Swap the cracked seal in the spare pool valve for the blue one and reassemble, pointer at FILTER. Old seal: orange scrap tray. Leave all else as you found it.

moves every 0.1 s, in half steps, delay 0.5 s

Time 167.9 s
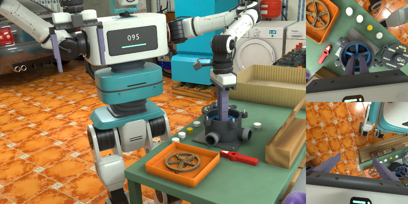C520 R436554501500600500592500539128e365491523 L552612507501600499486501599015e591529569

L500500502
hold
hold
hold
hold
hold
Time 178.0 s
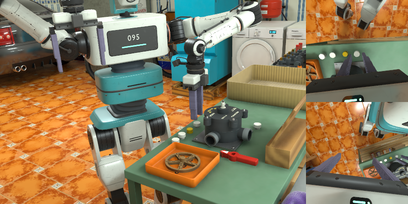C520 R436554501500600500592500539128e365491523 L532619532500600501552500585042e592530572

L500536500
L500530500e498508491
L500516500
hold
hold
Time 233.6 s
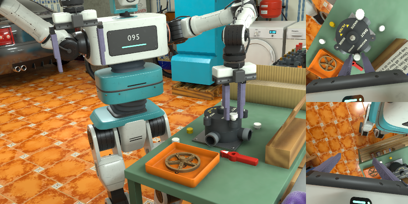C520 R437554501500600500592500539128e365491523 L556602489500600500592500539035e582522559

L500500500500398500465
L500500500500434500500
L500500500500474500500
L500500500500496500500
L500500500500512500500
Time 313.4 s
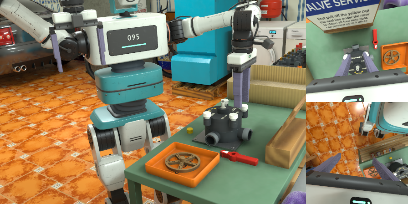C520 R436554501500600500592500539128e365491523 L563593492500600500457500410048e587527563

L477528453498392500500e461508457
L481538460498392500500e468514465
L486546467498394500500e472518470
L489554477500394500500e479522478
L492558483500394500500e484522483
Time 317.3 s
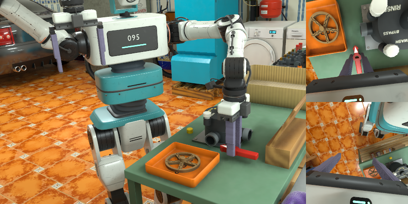C520 R437554501500600500592500539128e365491523 L551618468500600500561500579031e567534540

L499396506e485456509
L500398508e484458506
L501406513e485460509
L499416518e491464512
L500432531e504466524
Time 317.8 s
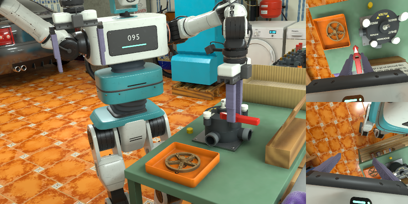C520 R437554501500600500592500539128e365491523 L552592468500600500561500579031e566523542

L501446546
L501448562
L501446577
L501460579
L500480574
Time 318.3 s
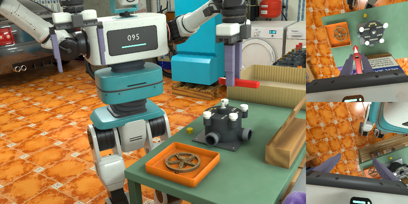C520 R436554501500600500592500539128e365491523 L551564473500600500561500579031e563509547

L500506566e536494553
L502530558e535502548
L500556548502498500500
L501576537
L501592527
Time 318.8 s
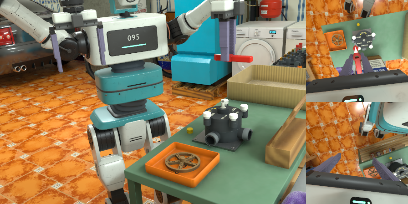C520 R436554501500600500592500539128e365491523 L552553491500600499561501579031e572503560

L499598518e526534511
L499594510e517528504
L500586506
L500566502
L500540500
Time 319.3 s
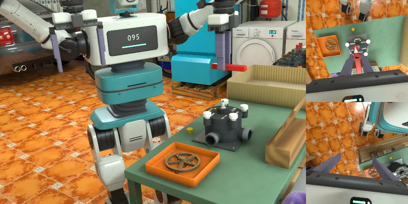C520 R437554501500600500592500539128e365491523 L552569505500600500560500580031e584508573

L500518500
hold
L500500500
hold
hold
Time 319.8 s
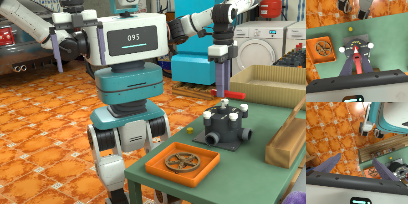C520 R437554501500600500592500539128e365491523 L552590507500600500560500580031e588515572

L500508500
L500516500
L500518500
L500518500
L500518500
L500516500
L500514500
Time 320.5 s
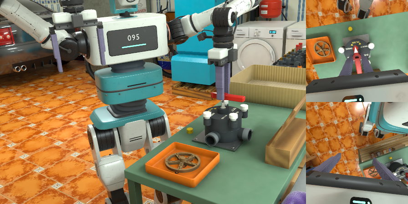C520 R436554501500600500592500539128e365491523 L552592507500600500560500580031e588516572

hold
hold
hold
L500516500
L500522500
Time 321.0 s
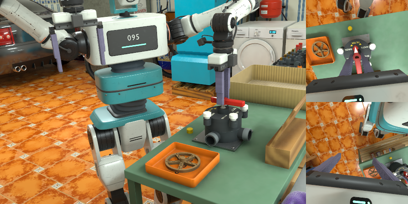C520 R436554501500600500592500539128e365491523 L552595507500600500560500580031e588518572

L500526500
L500524500
L500518500
hold
hold
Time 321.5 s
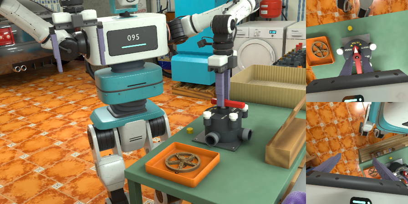C520 R436554501500600500592500539128e365491523 L552597507500600500560500580031e588518571

L500508500
L500502500500500500517
L500500500e498492501
hold
hold
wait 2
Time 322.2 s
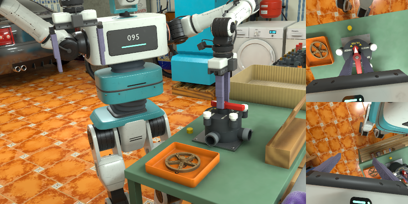C520 R436554501500600500592500539128e365492523 L552598507500600500560500580031e589519571

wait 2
L500478500
L498456501
L488450507
L473460516500500500492
L445480529
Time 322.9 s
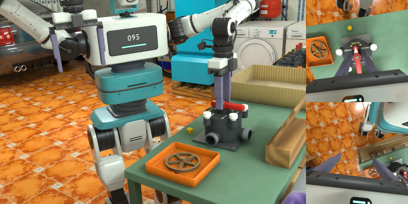C520 R436554501500600500592500539128e365491523 L552598507500600500560500580048e588518571

L422502540e486480490
L414524544e482484481
L419544541e484496473
L436570533e488512466
L455590524e489526460
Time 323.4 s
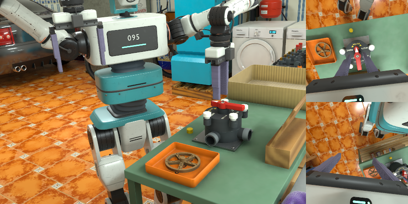C520 R437554501500600500592500539128e365491523 L547588509500600499560500580048e587514573

L471596515e493534463
L483590508e494540466
L493568504e498532477
L498546501e500520485
L500522500e500510494
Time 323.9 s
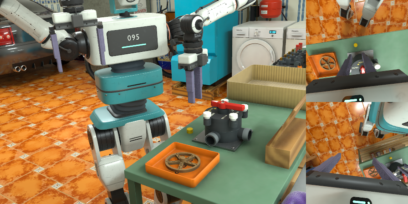C520 R436554501500600500592500539128e365491523 L528598519501600500560500580040e583512566

Le500502500
L500500500
hold
hold
L500516498
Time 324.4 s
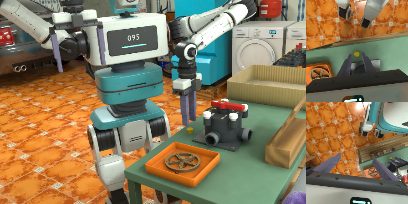C520 R437554501500600500592500539128e365491523 L523620522500600500560500580040e581521558

L500532498
L500534500
L500526500
L500516500
hold
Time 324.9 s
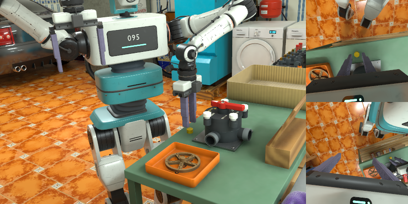C520 R437554501500600500592500539128e365492523 L523620522500600500560500580040e581521558

hold
L500498502500500500460
hold
L500500500
hold
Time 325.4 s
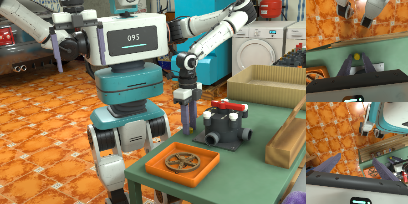C520 R437554501500600500592500539128e365491523 L523627522500600500560500580040e581525556

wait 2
L500480500
L500456498
L503430497e504462524
L507412498e506454533
L514404493e507456537
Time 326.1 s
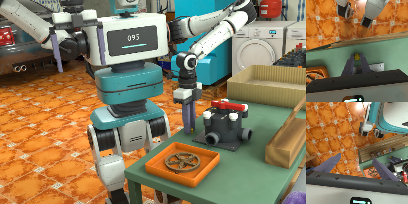C520 R436554501500600500592500539128e365491523 L523627522500600500560500580023e581525556

L523406489e509464539
L535414482502500500500e509474537
L548424475
L562444466
L572466461
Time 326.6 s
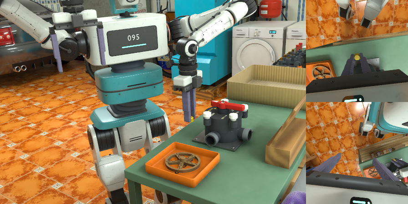C520 R436554501500600500592500539128e365491523 L525610521500600499560501580023e583515563

L576484460
L570496462
L550508474
L529514485
L512512493
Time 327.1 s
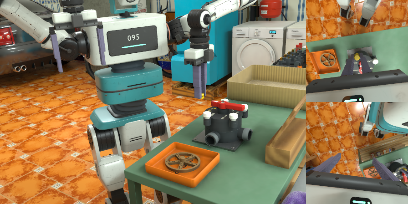C520 R436554501500600500592500539128e365492523 L538589514499600500560500580023e586512572

L502504499
Le498492501
hold
hold
hold
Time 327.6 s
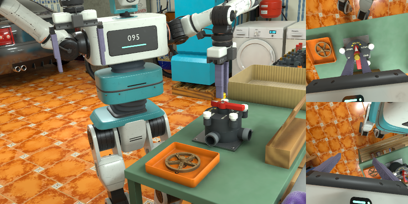C520 R437554501500600500592500539128e365491523 L551590507500600500560500580023e588516572

L500508500
L500514500
L500516500
L500514500
L500510500
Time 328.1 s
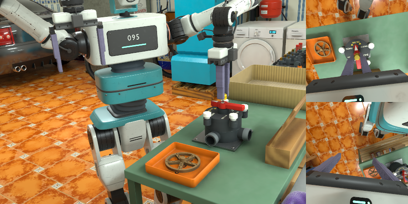C520 R436554501500600500592500539128e365491523 L552590507500600500560500580023e587515572

hold
hold
L500510500
L500516500
L500520500
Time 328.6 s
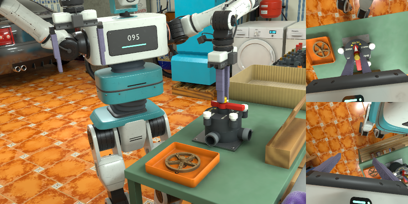C520 R436554501500600500592500539128e365491523 L552593507500600500560500580023e588516572

L500526500
L500530500
L500532500
L500534500
hold
hold
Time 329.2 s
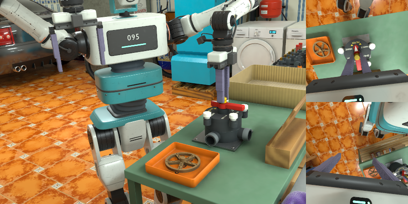C520 R436554502500600500592500539128e365491523 L552593507500600499560500580023e588516572

hold
L500522500
L500514500
L500506500
L500498500
L500496498
hold
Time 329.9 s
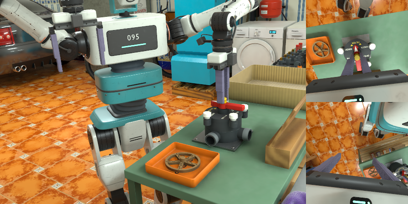C520 R436554502500600500592500539128e365491523 L552594507501600499560500580023e588517572

hold
hold
L500498500
L500500500500500500517
hold
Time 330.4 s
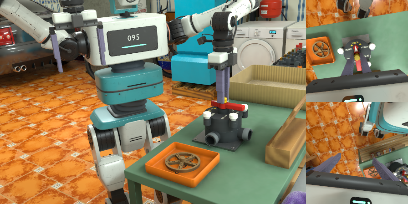C520 R437554501500600500592500539128e365491523 L552594507500600500560500580023e588517572

hold
hold
hold
hold
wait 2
L500478500
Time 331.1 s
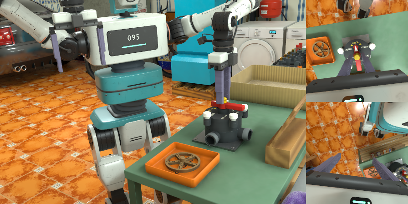C520 R436554501500600500592500539128e365491523 L552594507500600500560500580040e588517572

L497452503500500500540e495478511
L490434522500500500540e496470524
L480426545500500500540e501470535
L474426562500500500540e503470544
L470432571500500500540
L470440571502500500540
L472452563502500500540
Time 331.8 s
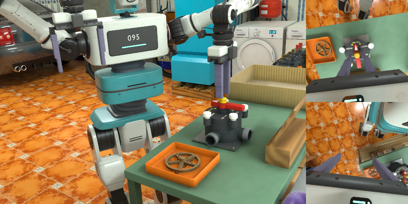C520 R436554501500600500592500539128e365492523 L551585509500600500560500580040e587513574

L480476545502500500540
L489496528502500500536
L495504513
hold
hold
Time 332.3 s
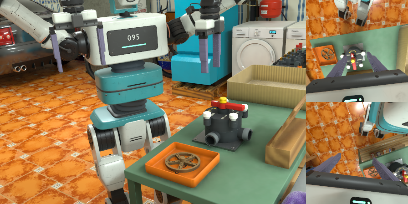C520 R436554501500600500592500539128e365491523 L543567527500600499560501580092e588507587

hold
hold
hold
hold
hold
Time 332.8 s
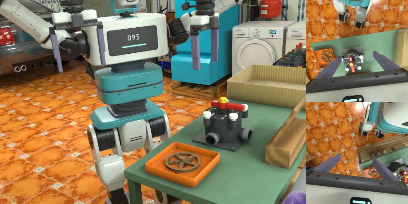C520 R436554501500600500592500539128e365491523 L541566530500600500560500580128e589507588

hold
hold
hold
hold
hold
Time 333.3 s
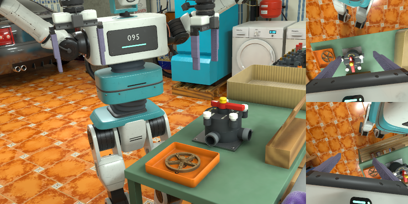C520 R436554501500600500592500539128e365491523 L541567530500600500560500580128e589507588

done
